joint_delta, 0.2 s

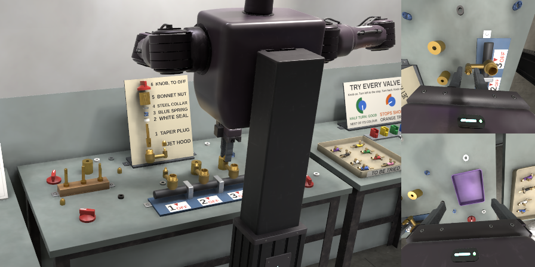R joints 85 78 -101 108 -75 -6 -55, 395 -386 174, 0 0 -100, -10 -100 0, 110. L joints 76 -7 -109 87 -72 -13 89, 323 -105 99, 0 0 -100, -100 9 0, 27. Torso joints 846. Base. Camera -1121 741 896, 82 -42 -40, -43 -90 6

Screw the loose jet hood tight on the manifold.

R500500500500501500500500 L503498496499503504767500 B500500500
